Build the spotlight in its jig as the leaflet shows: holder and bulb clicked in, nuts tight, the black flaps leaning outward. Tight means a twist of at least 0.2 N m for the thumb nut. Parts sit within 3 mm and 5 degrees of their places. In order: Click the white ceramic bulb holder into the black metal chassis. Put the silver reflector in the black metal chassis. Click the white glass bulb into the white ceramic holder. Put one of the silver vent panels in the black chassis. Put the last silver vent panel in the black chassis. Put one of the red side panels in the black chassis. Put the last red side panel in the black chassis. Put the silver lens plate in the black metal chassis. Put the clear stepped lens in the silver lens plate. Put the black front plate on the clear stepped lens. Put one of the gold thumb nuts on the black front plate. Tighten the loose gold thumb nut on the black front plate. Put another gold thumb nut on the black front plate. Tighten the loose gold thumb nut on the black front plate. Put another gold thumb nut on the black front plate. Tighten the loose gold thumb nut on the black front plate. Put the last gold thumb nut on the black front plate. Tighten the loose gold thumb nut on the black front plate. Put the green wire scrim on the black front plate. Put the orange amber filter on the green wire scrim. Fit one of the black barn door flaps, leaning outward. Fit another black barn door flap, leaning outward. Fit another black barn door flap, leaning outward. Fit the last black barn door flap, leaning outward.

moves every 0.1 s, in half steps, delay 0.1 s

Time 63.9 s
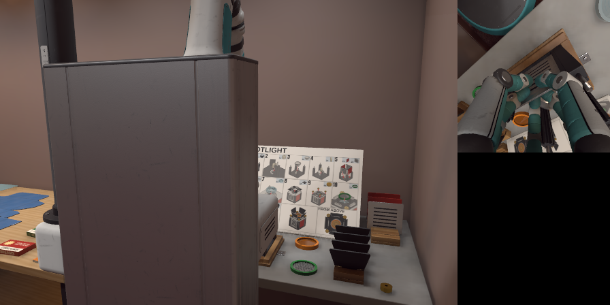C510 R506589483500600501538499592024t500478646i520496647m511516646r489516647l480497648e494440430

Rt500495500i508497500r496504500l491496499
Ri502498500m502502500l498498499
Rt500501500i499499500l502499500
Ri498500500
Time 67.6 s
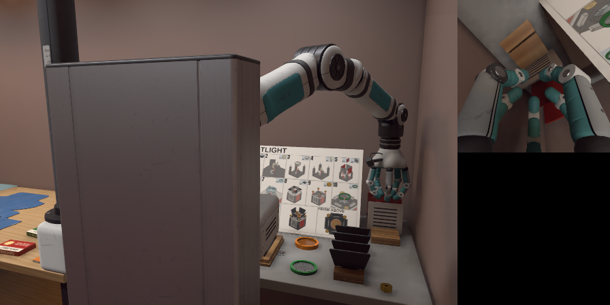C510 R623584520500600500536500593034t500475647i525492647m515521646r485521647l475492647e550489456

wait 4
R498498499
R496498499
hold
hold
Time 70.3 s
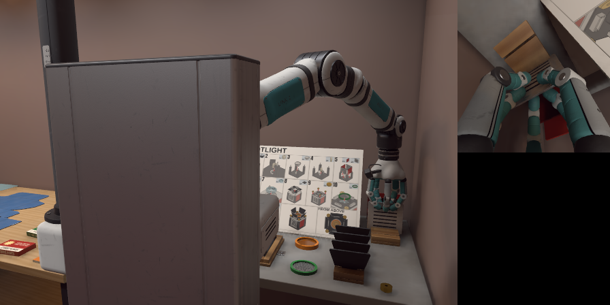C510 R622591520500600500535500594022t500482647i518494647m511516647r489516647l482494647e550492457

Rt500505500i493502499m497495500r503495500l506502499
Rt500505500i493502499m497495500r504495500l506502499
Rt500505500i493502499m497495500r501499499l506502499
Rt500506500i494503499m500499499l506502499
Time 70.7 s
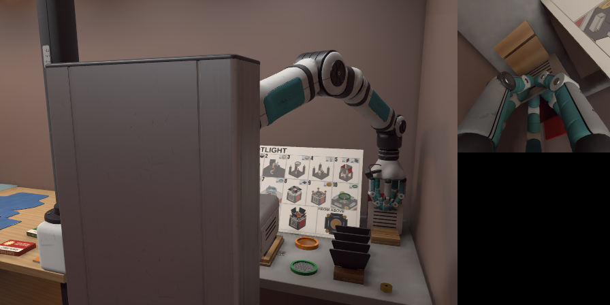C510 R622591520500600500535500594013t500487647i512496647m509513647r491512648l487495647e550492457

Rt500506499i492503501l507503500
Rt500507499l508503501
Rt500505497i492502496m496493497r503495498l507502497
Ri492502493m495492497r504493497l507502494
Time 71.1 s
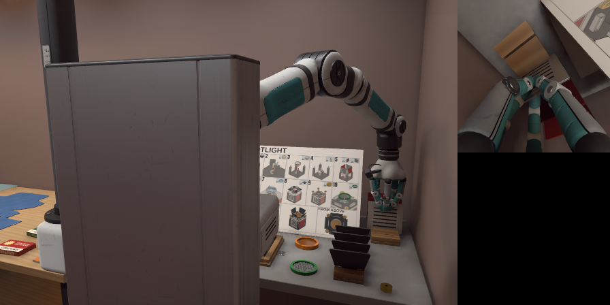C510 R622591520500600500535500594012t500490649i510497651m509514647r491514647l490497650e550492457

Rt500505496i493502493r503493497
Ri493502494
Rl506502495
R498486499i493503496l506502496
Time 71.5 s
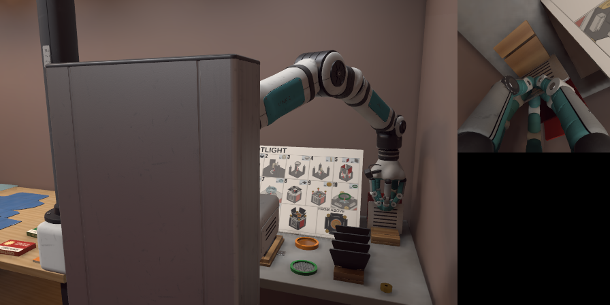C510 R622592520500600500535500594009t500490647i509497648m507512647r492512647l490497648e550492457

R498470499t500504497i494503496
R496454493
R494446485l505503496
R489432476
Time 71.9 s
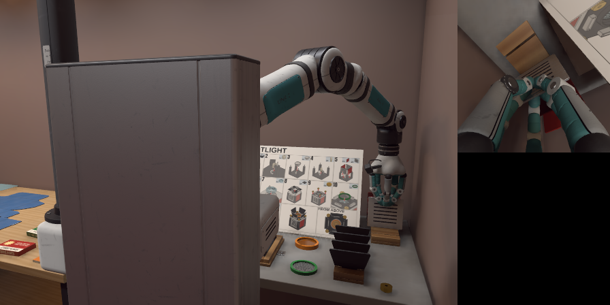C510 R622587520500600500535500594009t500490647i509497648m507512647r492512647l490497648e550489456

R482412470
R474394465l505503497
R464386466t500504498i495504496
R452388474
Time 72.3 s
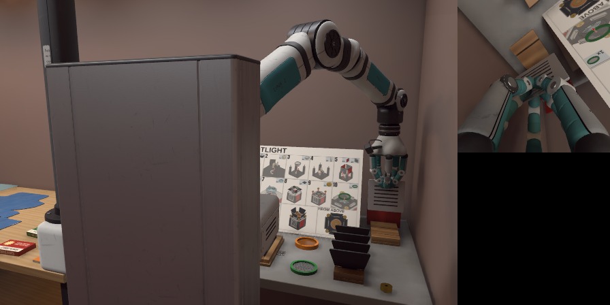C510 R619569514501600500535500594009t500490647i509497648m507512647r492512647l490497647e544475451

R438392484
R423406500
R407424516t500503498
R395448532i495504497
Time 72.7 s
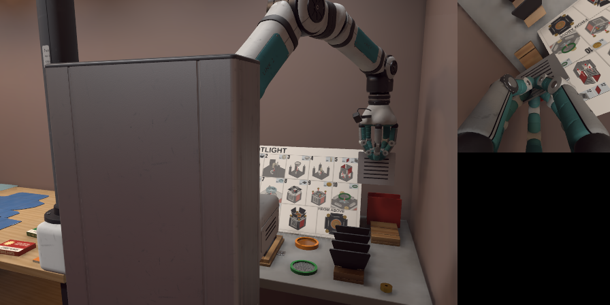C510 R606547511501600500535499594009t500490647i510497647m507512648r492512647l490497647e533459444

R390470544
R388486546l504503497
R385494541
R380496530501502502500t500503498i496504497
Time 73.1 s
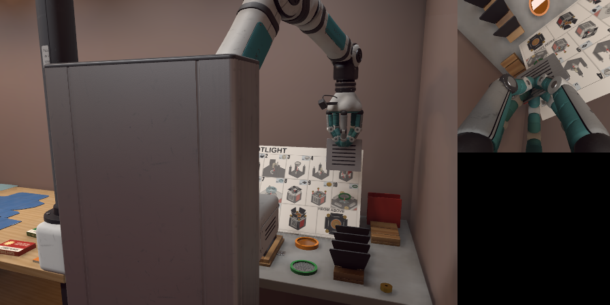C510 R580540521501600500535500594010t500490646i510497648m507512648r492512647l490497647e518451442

R379494520l504504497
R379494505
R377496489
R380496476
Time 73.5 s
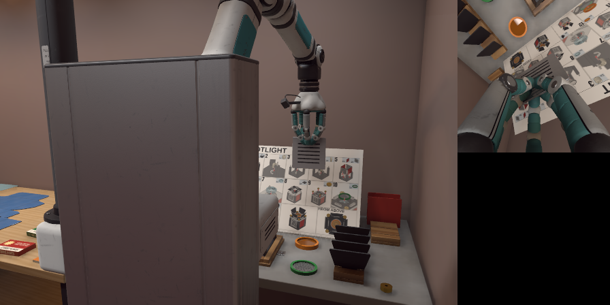C510 R554539524501600500536500593010t500490646i510497647m507512648r492512647l490497647e506444437

R383498463
R389512457
R396534457i496505497
R412558465
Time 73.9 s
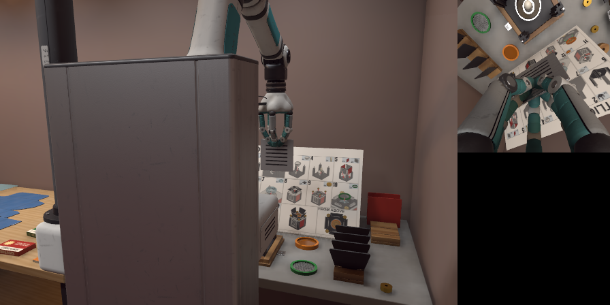C510 R532540518501600500536499593010t500489646i510497647m507512648r492512647l490497647e498440429

R438578475
R464580483
R485566490
R497540495i497505497
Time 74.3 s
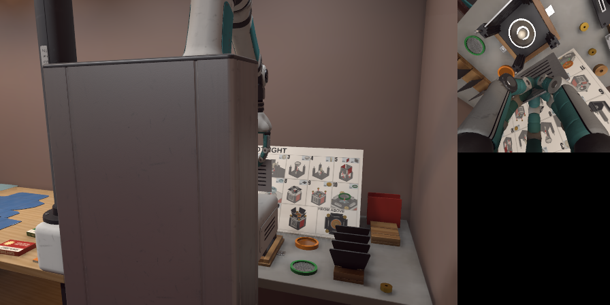C510 R518555513501600500536500593010t500490646i510497647m507512648r492512647l490497647e495440429

R499518496
hold
Rt500502498
Rl503504497
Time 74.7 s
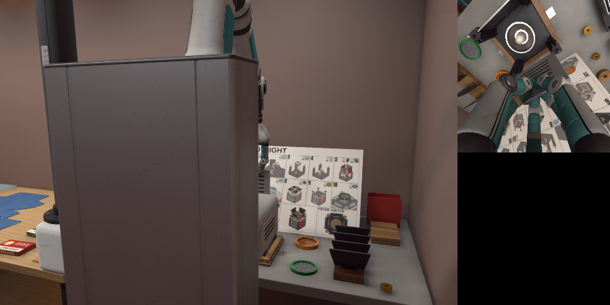C510 R517561512500600500536500593010t500490646i510497647m507512648r492512647l490497647e496440431

hold
hold
Rl503504498
R503498497
R505498497
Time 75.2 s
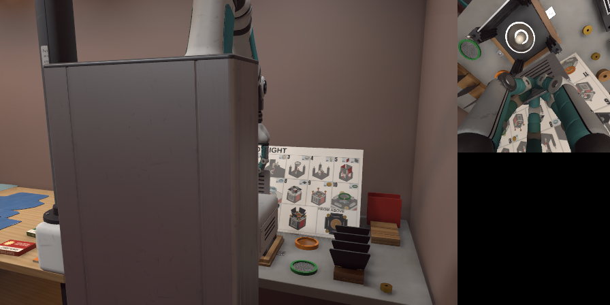C510 R517561512500600500536500593010t500489645i510497647m507512648r492512647l490497646e496440431

hold
hold
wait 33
R501500496504500499500
R498502494506498498500
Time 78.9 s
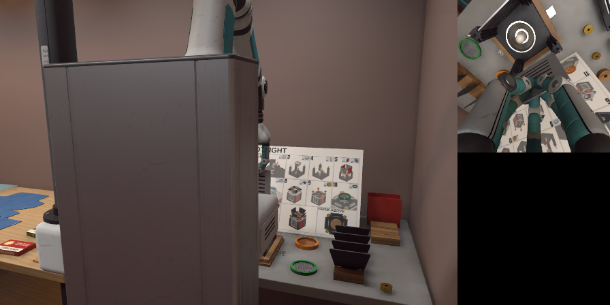C510 R517561512500600500536500593010t500489645i510497647m507512648r492512647l490497646e496440431

R498502494508498498500
R499502496508498498500
R499504498
R501506498
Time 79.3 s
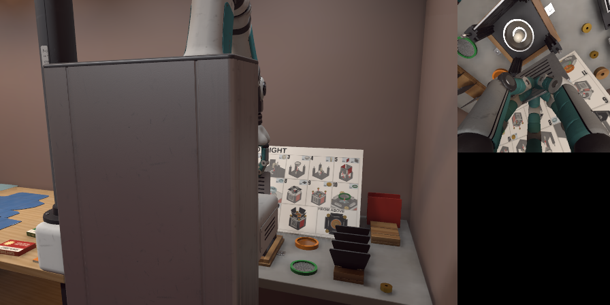C510 R517562512502600505535495594010t500489645i510497647m507512648r492512647l490497646e495440429

R501508498
R501510498
R501510498
R501508498
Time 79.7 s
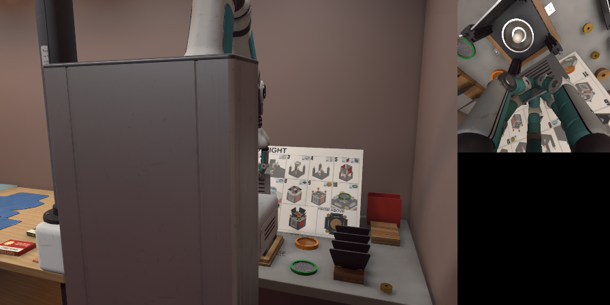C510 R517565512502600505535495594010t500489645i510497647m507512648r492512647l490497646e496440430

R501504498
hold
R501498496
hold
hold
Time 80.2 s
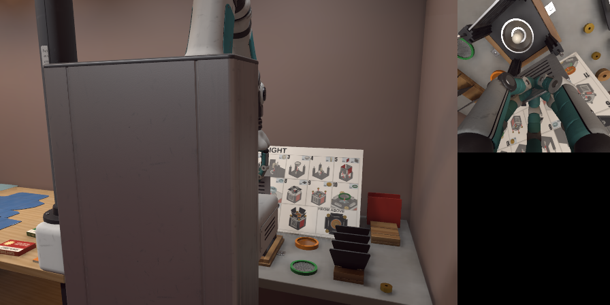C510 R517566512502600505535495594010t500489645i510497647m507512648r492512647l490497646e496440431

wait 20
R501508498
R501518498
R501534496
R501544498
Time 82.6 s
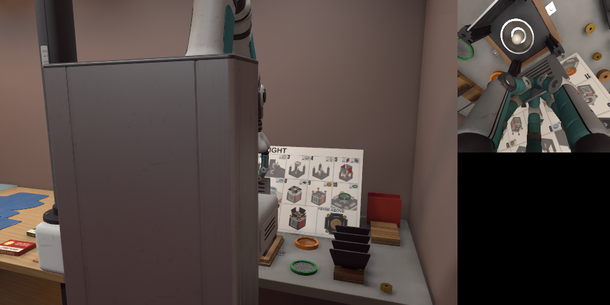C510 R517568512502600505535495594010t500489645i510497647m507512648r492512647l490497646e496441432

R501552498
R499556498
R499554496
R501548496
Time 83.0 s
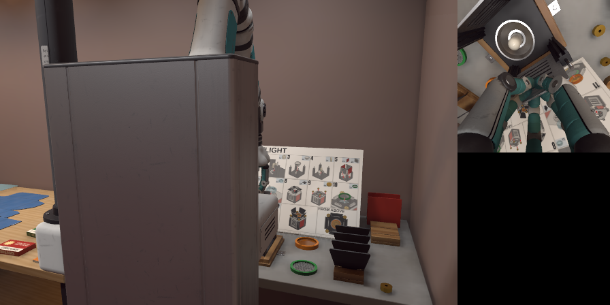C510 R517579512502600505535495594010t500489645i510497647m507512648r492512647l490497646e498444440

R501536498
R501526498l503504498
R501516496
R501508498
